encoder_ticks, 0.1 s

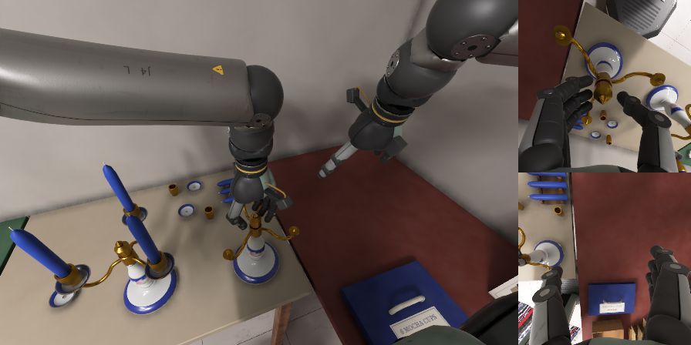R joints 168 62 -139 133 -83 19 -125, 432 -359 310, 33 -10 -94, 6 -99 13, 126, tips 0 -75 145, 23 74 147, 0 74 147, -23 74 147. L joints 122 -9 -106 89 -70 31 121, 441 -125 202, 0 1 -100, -36 93 1, 36, tips 0 28 145, 23 -26 147, 0 -26 147, -23 -26 147. Torso joints 684. Base. Camera 133 -31 619, 71 -25 -66, -34 -94 0
3965,2750,471,3560,1099,2266,623,126,0,-75,145,23,74,147,0,74,147,-23,74,147,3433,1950,846,3065,1254,2406,3421,36,0,28,145,23,-26,147,0,-26,147,-23,-26,147,684,0,0,2048

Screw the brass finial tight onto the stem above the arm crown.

3964,2750,470,3561,1099,2264,624,126,0,-75,145,23,74,147,0,74,147,-23,74,147,3422,1956,862,3073,1238,2389,3734,31,0,25,145,23,-22,147,0,-21,147,-23,-21,147,685,0,0,2048
